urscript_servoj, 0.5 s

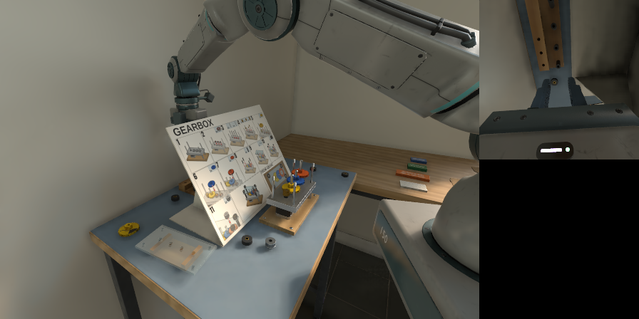R joints 10 56 -32 62 29 69 70, 655 -278 1012, 0 1 -100, -94 34 1, 31. Torso joints 599. Base. Camera 345 320 1231, 24 -90 -37, -97 -25 -1
servoj([0.1672, 0.9844, -0.5632, 1.0885, 0.5010, 1.2023, 1.2182])
rq_move(184)
set_torso([0.599])
set_base([0.000, 0.000, 0.0000])

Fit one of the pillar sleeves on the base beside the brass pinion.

servoj([0.1783, 1.0737, -0.5259, 1.1260, 0.5315, 1.0734, 1.1969])
set_base([0.000, 0.000, -0.0001])
